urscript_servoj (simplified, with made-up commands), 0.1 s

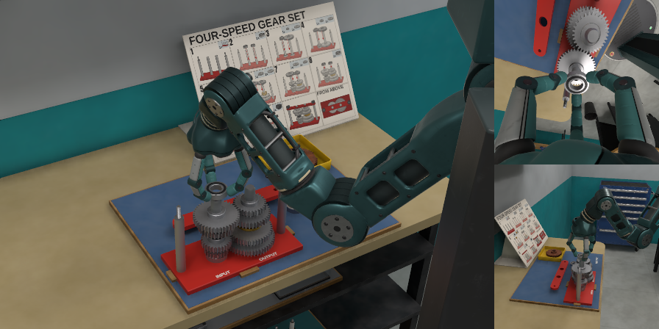R joints -70 29 110 -30 -107 -149, 283 396 191, 0 0 -100, -93 -38 0, 35, tips 0 -26 151, 22 13 151, -22 13 151. Torso joints 758. Base. Camera -778 336 989, 82 0 -58, 2 -100 2
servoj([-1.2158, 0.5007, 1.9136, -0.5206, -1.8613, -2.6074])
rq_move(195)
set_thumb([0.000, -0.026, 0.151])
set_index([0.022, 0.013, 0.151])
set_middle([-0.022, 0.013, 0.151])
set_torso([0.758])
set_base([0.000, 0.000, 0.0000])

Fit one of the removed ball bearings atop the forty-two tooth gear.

servoj([-1.2157, 0.4900, 1.9040, -0.5180, -1.8441, -2.5973])
rq_move(220)
set_thumb([0.000, -0.014, 0.146])
set_index([0.006, 0.004, 0.143])
set_middle([-0.005, 0.003, 0.143])
set_base([0.000, 0.000, -0.0002])
